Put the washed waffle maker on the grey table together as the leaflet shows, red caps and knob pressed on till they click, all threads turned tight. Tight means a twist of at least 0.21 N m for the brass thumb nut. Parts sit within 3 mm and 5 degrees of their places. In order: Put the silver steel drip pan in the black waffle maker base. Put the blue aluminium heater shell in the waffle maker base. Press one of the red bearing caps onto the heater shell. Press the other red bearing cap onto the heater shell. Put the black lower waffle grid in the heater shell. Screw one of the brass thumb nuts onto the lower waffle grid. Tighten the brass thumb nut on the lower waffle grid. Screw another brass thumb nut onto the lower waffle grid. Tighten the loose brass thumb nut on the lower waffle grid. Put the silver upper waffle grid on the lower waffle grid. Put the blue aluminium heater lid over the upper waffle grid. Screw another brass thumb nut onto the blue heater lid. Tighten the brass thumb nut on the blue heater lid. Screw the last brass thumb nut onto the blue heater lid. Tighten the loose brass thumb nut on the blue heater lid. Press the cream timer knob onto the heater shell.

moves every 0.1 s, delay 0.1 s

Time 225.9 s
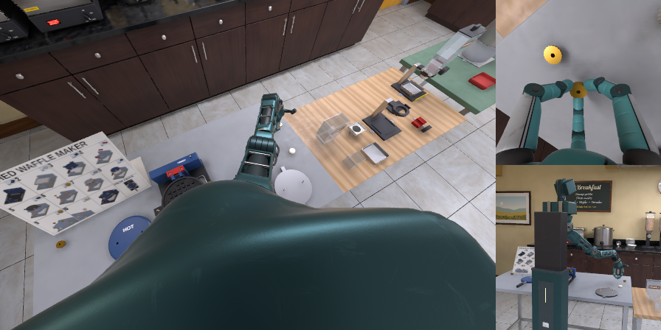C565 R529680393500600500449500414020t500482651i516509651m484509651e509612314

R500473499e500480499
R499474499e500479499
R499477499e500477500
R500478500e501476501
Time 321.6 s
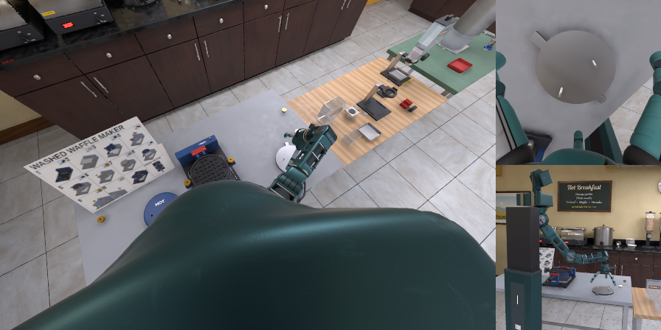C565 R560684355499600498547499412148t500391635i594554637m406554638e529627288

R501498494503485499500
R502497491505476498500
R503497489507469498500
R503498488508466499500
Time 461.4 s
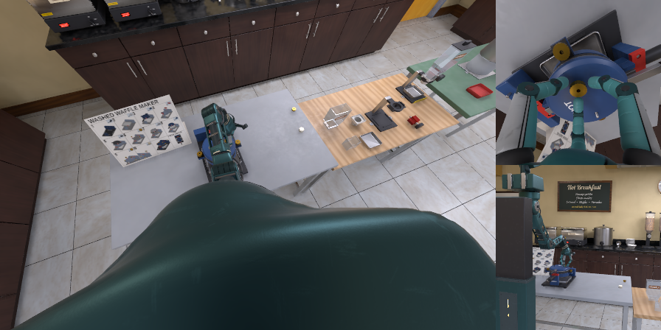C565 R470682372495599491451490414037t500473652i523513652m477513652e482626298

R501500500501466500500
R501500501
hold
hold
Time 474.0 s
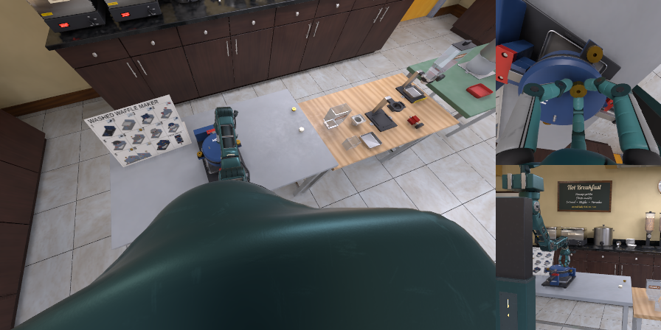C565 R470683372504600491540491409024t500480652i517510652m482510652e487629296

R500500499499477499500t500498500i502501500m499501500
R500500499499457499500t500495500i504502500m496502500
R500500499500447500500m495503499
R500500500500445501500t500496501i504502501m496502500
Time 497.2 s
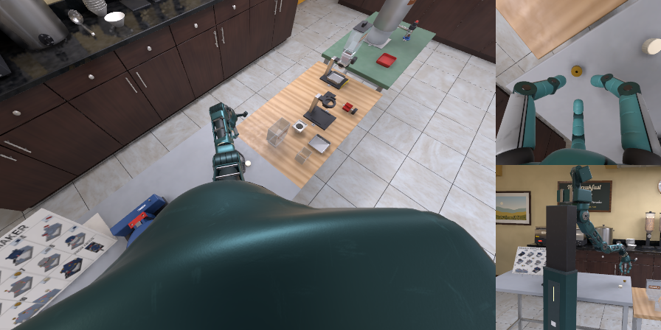C565 R473686387500600500477500403046t500469653i527516653m473516653e483619305

R500521500e500523499
R500520500e500523499
R500517500e500524499
R500510500e500516499
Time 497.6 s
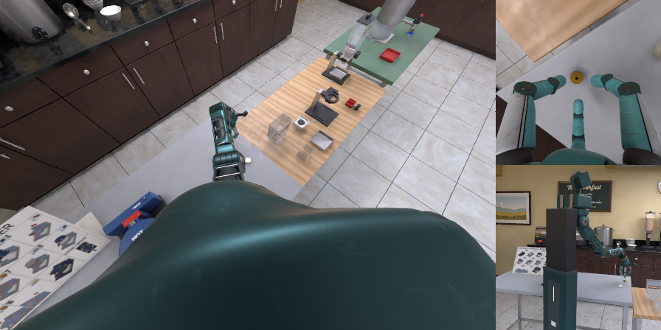C565 R473685387500600500477500403046t500469653i527516653m473516653e483619305

R500503500
hold
hold
hold
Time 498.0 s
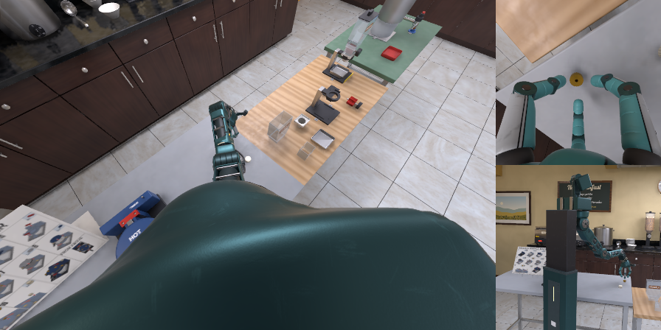C565 R473684387500600500477500403046t500469653i527516653m473516653e483620305

hold
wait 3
R499508501
R498515503
R498518502
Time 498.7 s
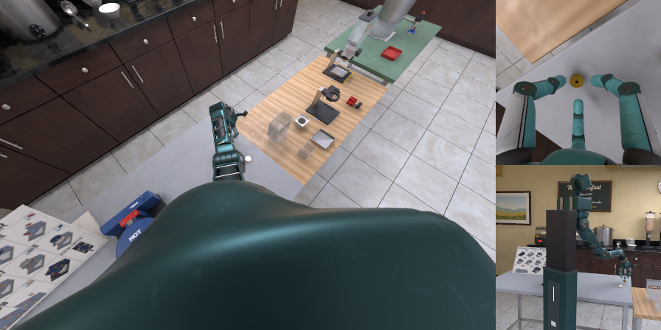C565 R473687387500600500477500403046t500469653i527516653m473516653e483620306

R499516501
R499514500
R500510500
R500505500
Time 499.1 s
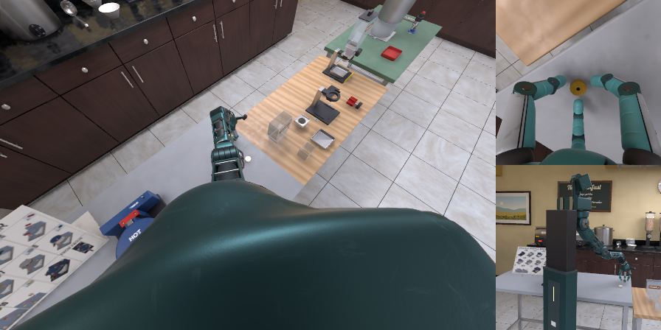C565 R472693387500600500477500403046t500469653i527516653m473516653e482617308

hold
hold
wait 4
Rt500506500i494497500m505497500
Rt500512500i489494500m510494500
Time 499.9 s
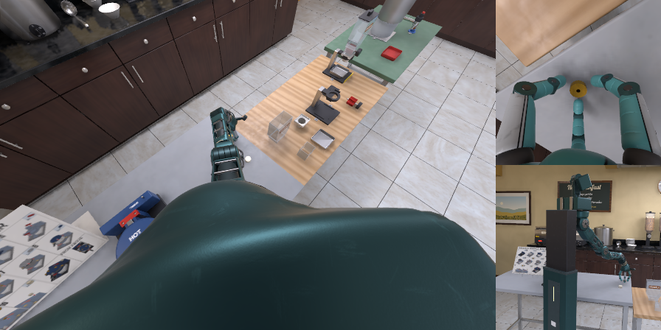C565 R472694388500600500477500403046t500469653i527516653m473516653e482616309

Rt500513500i489493500m511494500
Rt500506499i495497499m505497499
Rt500510496i487493494m512493494
R500501500t500521488i473485482m526485483
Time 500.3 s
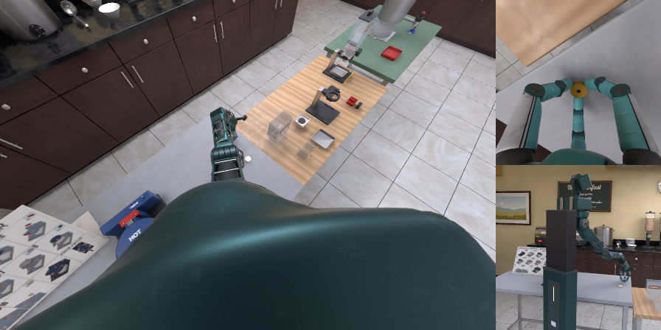C565 R472694388500600500477500403026t500480653i519511653m481511653e482616309

Rt500531480i462478469m537479470
R500498500t500531479i462478467m538478468
R500492500m537479469
R500488500t500530481
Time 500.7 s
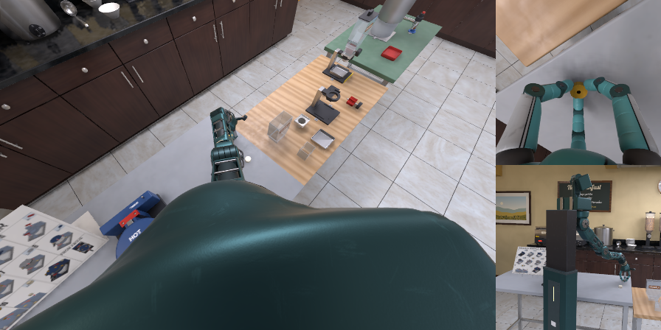C565 R472693387500600500477500403020t500482651i516509652m484510651e482616309

R500491500
hold
R500500499
hold
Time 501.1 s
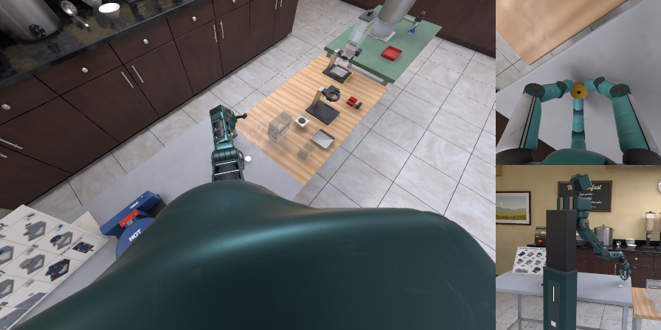C565 R472691388500600500477500403020t500483651i516509652m483510651e482618308

hold
R500499500
R500495500e501496500
R500488500e501489500
R500481500e501483499
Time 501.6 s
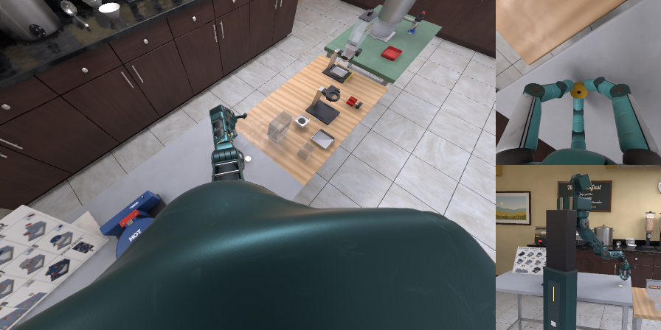C565 R472690387500600500477500403020t500483651i516509652m483510651e482618307

R500475500e501482498
R500476500e501482498
R500479500e501482499
R500483500e501481500
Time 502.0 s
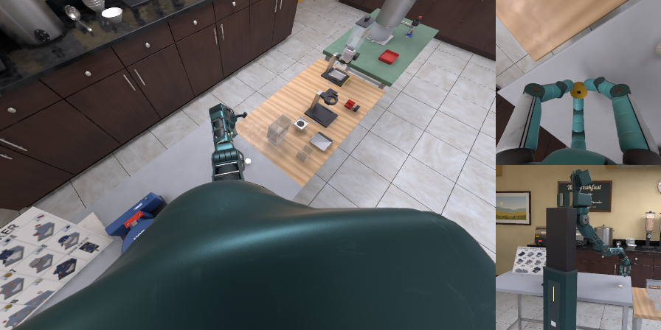C565 R472688388500600500477500403020t500483651i516509652m483510651e482619307

R500483500e501481500
R500481500e501481500
R500480500e501481499
R500481500e501481499
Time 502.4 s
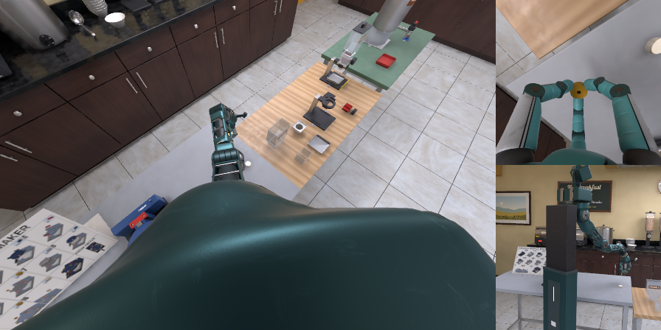C565 R472689388500600500477500403020t500483651i516509652m483510651e482618307

R500482500e501481500
R500486500e501480500
R500492500e500484501
R500498500e500492501
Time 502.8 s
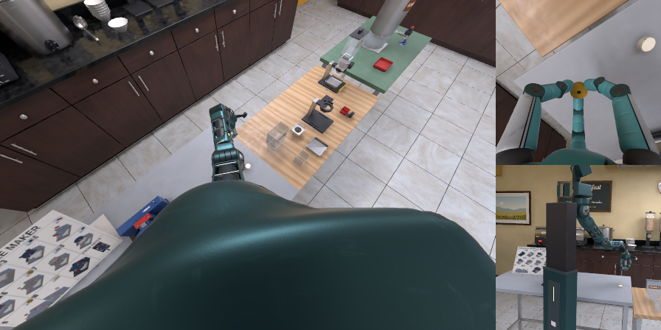C565 R472689388500600500477500403020t500483651i516509652m483510651e482618307

Re501499500
hold
hold
hold
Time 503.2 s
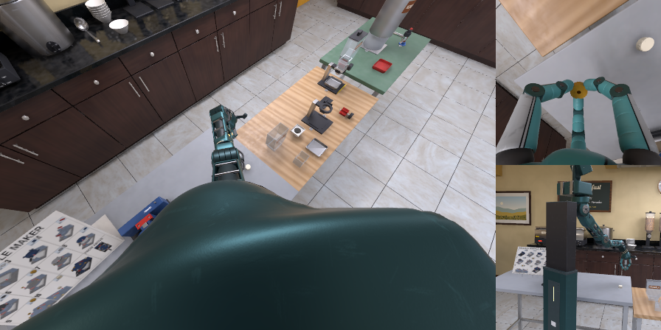C565 R472690388500600500477500403020t500483651i516509652m483510651e482618307

B495500506
B485500519
B472499538
R499497496501499501500 B460498558
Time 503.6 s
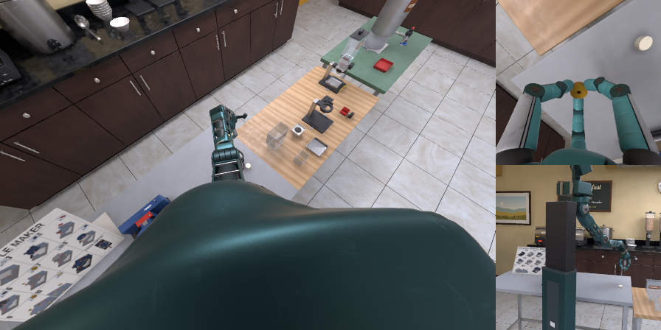C565 R472691387500600500477500403020t500483651i516509652m483510651e483618307

B451496571
B444495580
R499498498 B440494583
B439494582
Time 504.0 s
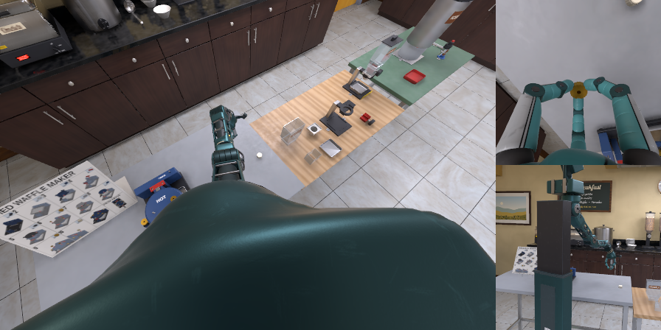C565 R472690388499600501478500402020t500483651i516509652m483510651e484618311

B443494576
B448494568
B456495556
R501501502 B466496540
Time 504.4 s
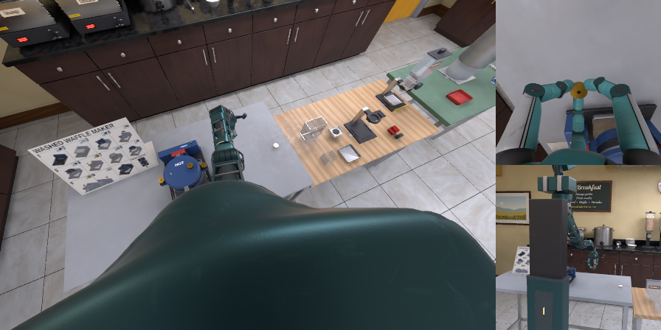C565 R471690388499600501478501402020t500483651i516509652m483510651e483619311

R502501503 B479497523
B491497507
R502502505
R501502504
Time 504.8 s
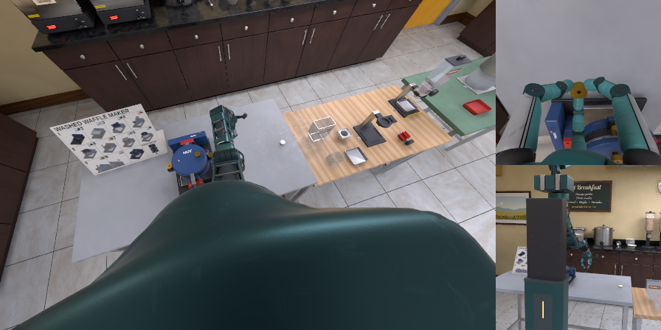C565 R472690388500600501478501402020t500483651i516509652m483510651e482619308

hold
hold
hold
hold
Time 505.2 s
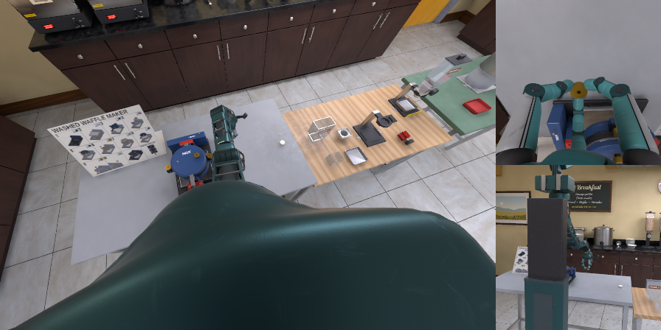C565 R472690388499600501478500402020t500483651i516509652m483510651e483618307

hold
hold
R496490498500499500500 B500500500
R490479493500497500500
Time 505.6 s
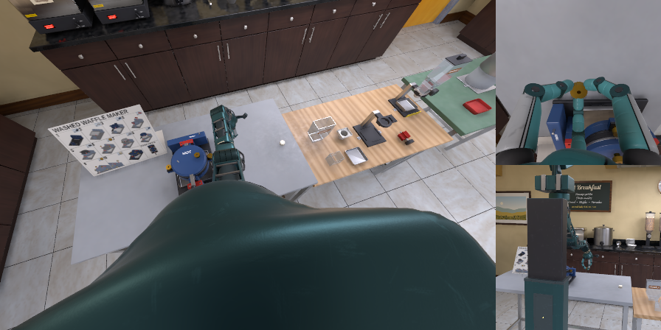C565 R472690387499600500478500402020t500483651i516509652m483510651e483618307

R478473483500492500500t500529482i462479467m538479468
R467474475500488500500
R459478470499486500500
R455483469499485500500
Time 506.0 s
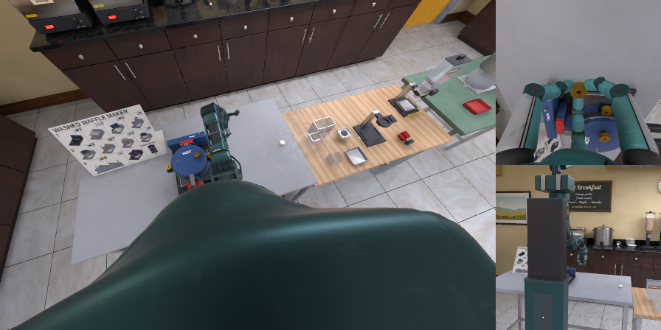C565 R462679380499600501491501400020t500482651i516509651m484509651e480625300

R454487468499485500500
R454490467499485500500
R454491467499484500500
R453493467500484500500
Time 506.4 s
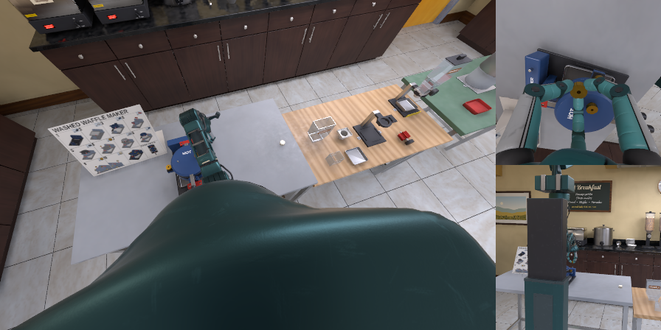C565 R442674365500600500513500401020t500482651i516509651m484509651e475630291

R453494467500484500500
R453495467499484500500
R455496468499485500500
R458497470499486500500
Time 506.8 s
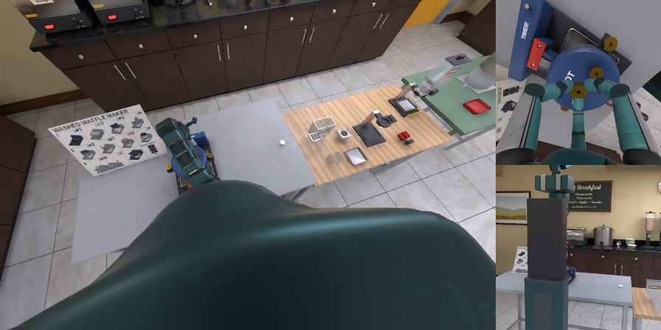C565 R423672351500600500536500407020t500482651i516509651m484509651e468631284

R467498476500488500500i462479467m538480468
R477498484500492501500
R489499492
hold
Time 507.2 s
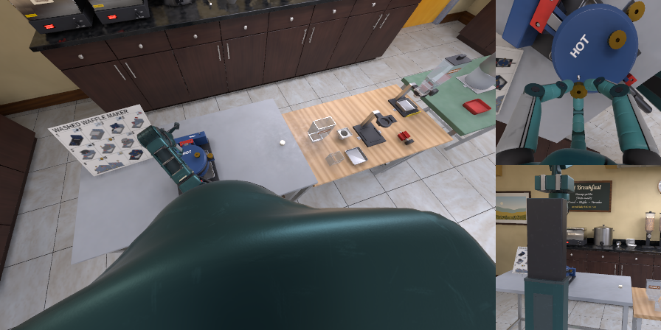C565 R410671342500600500550500413020t500482651i516509651m484510651e464631281

R500500501499500500500
hold
hold
hold
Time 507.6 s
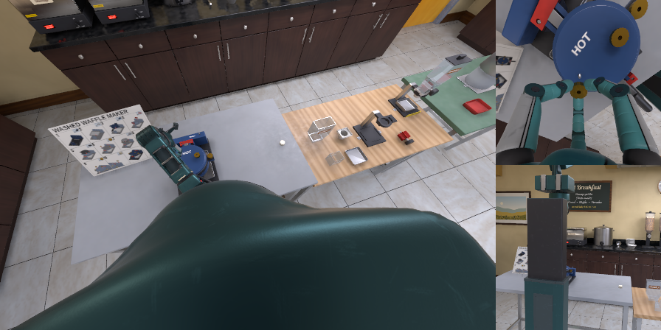C565 R410671342500600500550500413020t500482651i516509651m484510651e463631281

hold
R502509499501500500500
R502518499501500499500
R502520499
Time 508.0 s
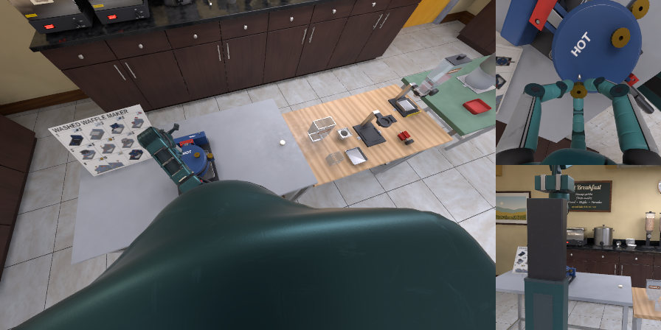C565 R410673342500600500550500413020t500482651i516509651m484510651e463631280

R500515500
R500511500m538480468
R500508500m538480468
Rm538480468
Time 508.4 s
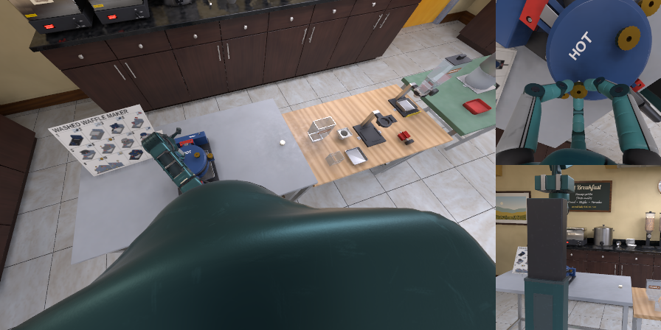C565 R410679342501600500550500413020t500482651i516509651m484510651e464632279

R501501500m538480468
Rm538480468
Rm538480468
Rm538480468
R500501500m538480468
R500502500m538480468
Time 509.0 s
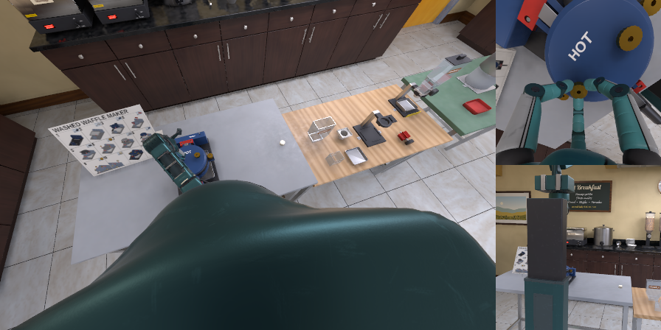C565 R411680342501600500550500413020t500482651i516509651m484510651e464632279

R500503500500500501500m538480468
R500503500500501501500i462479466m538480468
R501501501501507501500i462479466m538480468
R501500501500517500500i462479467m538480468
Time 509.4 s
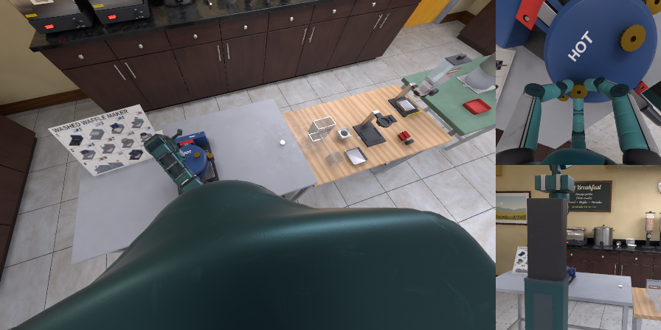C565 R410681342500600500549500413020t500482651i516509651m483510651e465632279

R501500501499534500500i462479467m538480468
R501500500498548500500i462479467m538480468
R501500501497554500500i462479467m538480468
R501500501495555500500i462479467m538480468
